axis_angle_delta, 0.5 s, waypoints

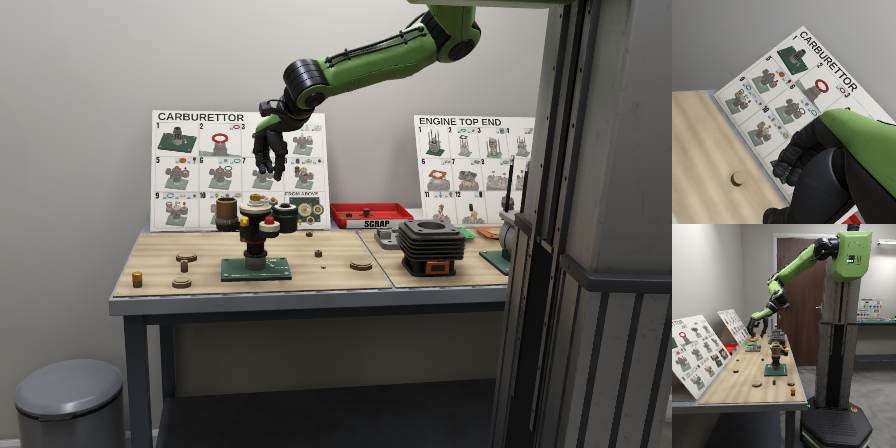R 323 -492 179, 0 -17 -99, 55 -83 14, 30, tips 15 24 124, 24 69 125, 6 70 126, -10 40 66. Base. Camera 220 719 414, -2 -96 -27, -100 1 4

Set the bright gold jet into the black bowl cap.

position: 12.0 10.6 -0.6; rotation: 0.30 0.04 0.95 18.7; gripper: 3.0; thumb: 0.0 0.0 0.0; index: 0.0 0.0 0.0; middle: 0.0 0.0 0.0; ring: 0.0 0.0 0.0
